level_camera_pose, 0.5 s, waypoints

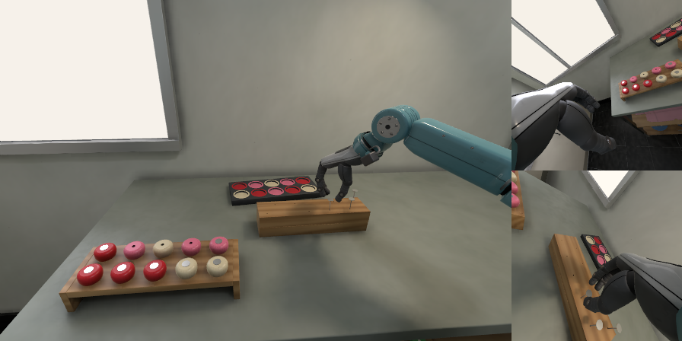R 192 306 534, 0 100 0, -65 0 76, 23, tips 15 27 124, 24 65 126, 7 65 126. L -259 91 88, 0 100 0, 55 0 -83, 66, tips 15 -7 124, 21 -87 126, 4 -87 125. Base. Head -34 24. Camera 418, 0 41 91, 100 0 0
R548577383500600500435500576023t500500500i500500500m500500500 L435523272500600500555500417066t500500500i500500500m500500500 B500500500 E500500

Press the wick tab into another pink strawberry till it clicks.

R548583383500600500435500576008t500507500i499491499m500492499 Lt499500500
